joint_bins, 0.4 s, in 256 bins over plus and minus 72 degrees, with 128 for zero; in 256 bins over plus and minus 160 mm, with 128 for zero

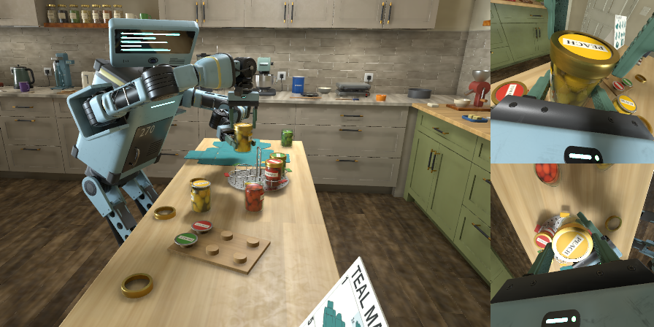R joints 138 14 -95 73 110 -97 126, 552 -58 271, 0 -1 -100, -92 -39 0, 72. L joints 106 24 -90 116 9 -57 -102, 560 -63 200, 78 -57 -27, -59 -81 0, 69. Torso joints 406. Base. Camera 1026 -1241 553, -35 88 -32, 93 37 1

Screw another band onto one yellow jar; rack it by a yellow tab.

128 128 128 127 128 128 128 133 128 128 128 128 128 128 128 149 128 127 130 128
